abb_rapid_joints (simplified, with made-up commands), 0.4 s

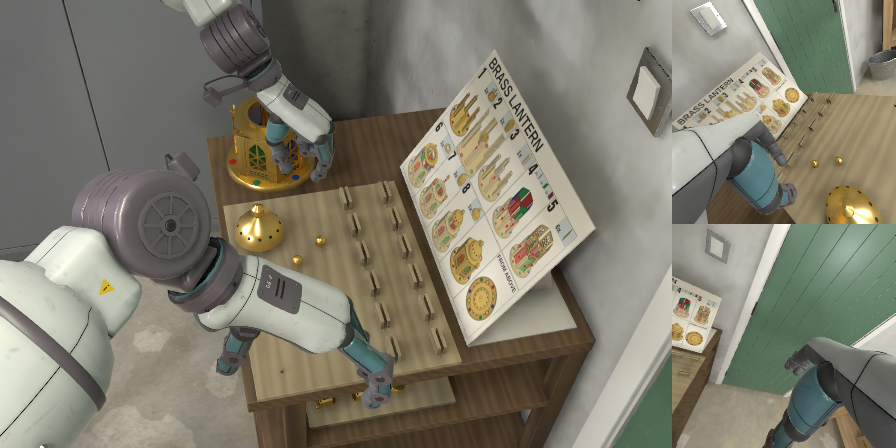R joints 79 97 -54 132 67 -81 64, 491 -488 428, 0 -1 -100, 90 -44 0, 119, tips 21 -14 152, 30 130 154, 6 130 155. L joints 111 38 -124 110 49 -34 61, 655 50 144, -1 0 -100, -81 59 1, 18, tips 22 -31 153, 23 -84 154, 9 -54 93. Torso joints 542. Base. Camera 382 -878 1109, 22 62 -75, 95 -32 2
T_ROB_R: MoveAbsJ [79.1,96.8,-53.6,132.3,67.5,-81.0,63.7], v10, fine, tool0;
T_ROB_R: g_MoveTo 119.0;
T_ROB_R: Set_thumb [21.3,-13.6,151.9];
T_ROB_R: Set_index [29.9,129.6,153.6];
T_ROB_R: Set_middle [5.8,130.3,154.5];
T_ROB_L: MoveAbsJ [110.7,38.5,-124.4,110.1,48.9,-34.1,60.7], v10, fine, tool0;
T_ROB_L: g_MoveTo 17.8;
T_ROB_L: Set_thumb [21.7,-31.2,152.9];
T_ROB_L: Set_index [22.6,-84.4,154.4];
T_ROB_L: Set_middle [8.8,-54.4,92.9];
Set_torso [542.2];
Set_base [0.0,0.0,0.0];

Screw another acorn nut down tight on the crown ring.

T_ROB_R: MoveAbsJ [79.0,96.7,-53.7,132.3,67.4,-81.1,63.8], v10, fine, tool0;
T_ROB_R: Set_thumb [21.2,-13.5,151.9];
T_ROB_R: Set_middle [5.7,130.2,154.5];
T_ROB_L: MoveAbsJ [100.9,31.9,-114.6,111.2,38.1,-68.7,100.1], v100, fine, tool0;
T_ROB_L: g_MoveTo 17.3;
T_ROB_L: Set_thumb [21.9,-30.8,152.9];
T_ROB_L: Set_index [22.1,-84.6,154.4];
T_ROB_L: Set_middle [8.0,-54.1,92.7];
Set_torso [543.0];
